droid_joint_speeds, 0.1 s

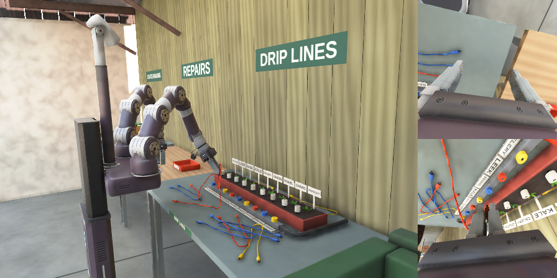R joints -32 34 14 103 -59 38 129, 473 -71 189, 38 -39 -84, 72 69 1, 11. L joints 43 24 25 105 0 26 -43, 320 427 159, 0 1 -100, 0 100 1, 94. Torso joints 780. Base. Camera -288 -1487 636, 44 88 -17, 89 -46 -4

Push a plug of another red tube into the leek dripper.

[0.03, -0.05, 0.05, 0.06, -0.11, -0.05, 0.10, 1.00, -0.03, -0.06, 0.01, 0.07, -0.02, -0.03, 0.05, 0.00, 0.000, 0.127, 0.209, 0.01]
